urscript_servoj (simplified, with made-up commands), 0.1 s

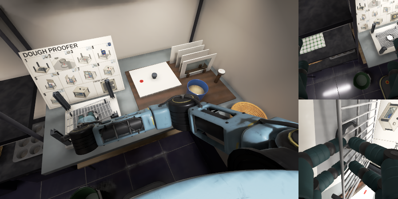R joints 53 -1 -91 86 9 -83 85, 469 123 101, 68 9 -73, 72 9 69, 2, tips 18 -10 129, 19 8 129, -19 8 129, -19 -9 129. L joints 39 104 26 91 -68 106 -98, 330 465 658, 72 -12 -68, -28 -95 -13, 112, tips 19 66 131, 19 -66 131, -19 -66 131, -19 66 131. Torso joints 866. Base. Head -20 54. Camera 121 -22 656, 55 -20 -81, -34 -94 0
right: servoj([0.9181, -0.0227, -1.5796, 1.5095, 0.1632, -1.4405, 1.4807])
right: rq_move(251)
right: set_thumb([0.018, -0.010, 0.129])
right: set_index([0.019, 0.008, 0.129])
right: set_middle([-0.019, 0.008, 0.129])
right: set_ring([-0.019, -0.009, 0.129])
left: servoj([0.6722, 1.8221, 0.4574, 1.5856, -1.1837, 1.8509, -1.7054])
left: rq_move(0)
left: set_thumb([0.019, 0.066, 0.131])
left: set_index([0.019, -0.066, 0.131])
left: set_middle([-0.019, -0.066, 0.131])
left: set_ring([-0.019, 0.066, 0.131])
set_torso([0.866])
set_base([0.000, 0.000, 0.0000])
set_head([-0.3497, 0.9481])

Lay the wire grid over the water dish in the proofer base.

right: servoj([0.9774, -0.0403, -1.5040, 1.4834, 0.2317, -1.4508, 1.4009])
right: rq_move(255)
right: set_thumb([0.018, -0.002, 0.126])
right: set_index([0.019, -0.005, 0.123])
right: set_middle([-0.019, -0.006, 0.122])
right: set_ring([-0.019, 0.005, 0.123])
left: servoj([0.6732, 1.8222, 0.4578, 1.5854, -1.1834, 1.8521, -1.7053])
